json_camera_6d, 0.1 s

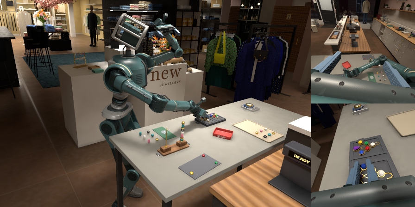R 356 87 1608, 67 35 65, 57 32 -76, 17. L 98 -451 1508, 37 60 -70, -93 22 -30, 110. Base. Camera 697, 3 -93 -37
{"right": {"position": [0.356, 0.087, 1.608], "rotation": [0.475, -0.880, -0.015, 0.571, 0.321, -0.756], "gripper": 0.017}, "left": {"position": [0.098, -0.451, 1.508], "rotation": [0.023, -0.765, -0.644, -0.928, 0.224, -0.299], "gripper": 0.110}, "base": [0.000, 0.000, 0.000]}

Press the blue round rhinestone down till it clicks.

{"right": {"position": [0.356, 0.084, 1.606], "rotation": [0.477, -0.879, -0.015, 0.570, 0.323, -0.755], "gripper": 0.028}, "left": {"position": [0.098, -0.451, 1.507], "rotation": [0.023, -0.765, -0.644, -0.928, 0.224, -0.299], "gripper": 0.110}, "base": [0.000, 0.000, 0.000]}
